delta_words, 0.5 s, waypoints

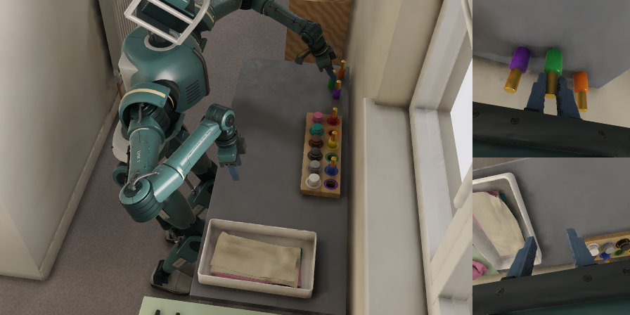R 2 1197 1023, 21 98 -2, 10 0 100, 46. L 364 1333 1609, 47 88 -1, 3 -1 100, 16. Base. Camera 1399, 0 75 67, 100 0 0

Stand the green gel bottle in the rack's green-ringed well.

R right 0 L left 1 up 90 near 5 tipaway 0 close 16 B500500500
